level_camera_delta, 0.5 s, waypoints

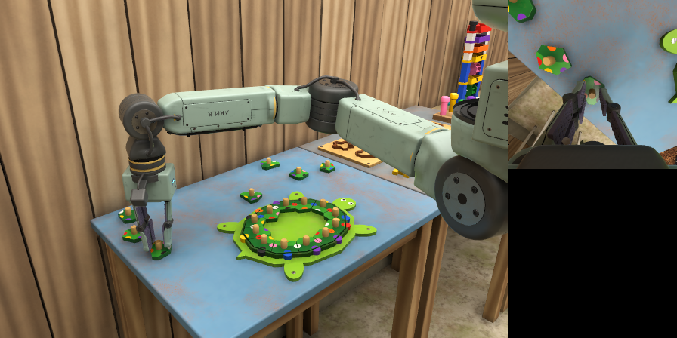R -200 463 711, 0 100 0, 100 0 -3, 23. Base. Camera 497, -1 41 91, 100 3 0

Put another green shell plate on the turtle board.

R500501499500500500484 B500500500
